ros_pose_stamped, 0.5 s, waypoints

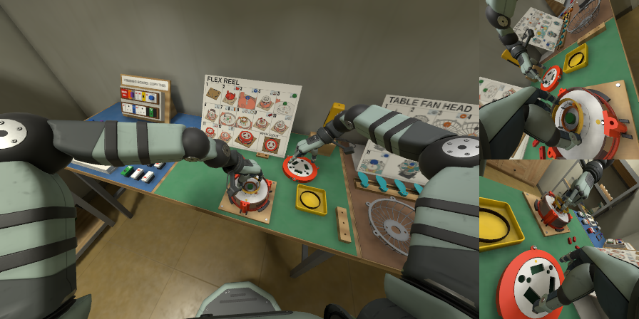R 554 -277 54, 1 1 -100, 2 100 1, 55, tips 13 -7 104, 12 86 105, 5 37 62, -8 34 55. L 443 -59 78, 1 0 -100, -42 91 -1, 43, tips 13 -3 105, 13 -78 105, 6 -38 53, -8 -36 47. Base. Camera 135 -6 520, 69 -4 -72, -6 -100 0
right_pose: {position: {x: 0.5538, y: -0.2771, z: 0.0543}, orientation: {x: 0.012, y: 1.000, z: 0.006, w: 0.002}}
right_gripper: {position: 0.0555}
right_thumb: {thumb_x: 0.0125, thumb_y: -0.0069, thumb_z: 0.1041}
right_index: {index_x: 0.0124, index_y: 0.0856, index_z: 0.1049}
right_middle: {middle_x: 0.0052, middle_y: 0.0368, middle_z: 0.0619}
right_ring: {ring_x: -0.0085, ring_y: 0.0338, ring_z: 0.0553}
left_pose: {position: {x: 0.4427, y: -0.0587, z: 0.0781}, orientation: {x: -0.215, y: 0.977, z: -0.002, w: 0.005}}
left_gripper: {position: 0.0426}
left_thumb: {thumb_x: 0.0128, thumb_y: -0.0026, thumb_z: 0.1045}
left_index: {index_x: 0.0130, index_y: -0.0779, index_z: 0.1054}
left_middle: {middle_x: 0.0057, middle_y: -0.0376, middle_z: 0.0526}
left_ring: {ring_x: -0.0084, ring_y: -0.0355, ring_z: 0.0467}
base: {forward: 0.0000, left: 0.0000, turn_left: 0.000}

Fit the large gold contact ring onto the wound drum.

right_pose: {position: {x: 0.5541, y: -0.2768, z: 0.0545}, orientation: {x: 0.012, y: 1.000, z: 0.005, w: 0.002}}
right_index: {index_x: 0.0125, index_y: 0.0848, index_z: 0.1051}
right_middle: {middle_x: 0.0052, middle_y: 0.0371, middle_z: 0.0620}
right_ring: {ring_x: -0.0085, ring_y: 0.0338, ring_z: 0.0554}
left_pose: {position: {x: 0.4429, y: -0.0581, z: 0.0603}, orientation: {x: -0.215, y: 0.977, z: -0.003, w: 0.008}}
left_gripper: {position: 0.0271}
left_thumb: {thumb_x: 0.0143, thumb_y: -0.0185, thumb_z: 0.1045}
left_index: {index_x: 0.0136, index_y: -0.0625, index_z: 0.1064}
left_middle: {middle_x: 0.0057, middle_y: -0.0376, middle_z: 0.0525}
left_ring: {ring_x: -0.0084, ring_y: -0.0365, ring_z: 0.0467}
base: {forward: 0.0000, left: 0.0001, turn_left: 0.000}
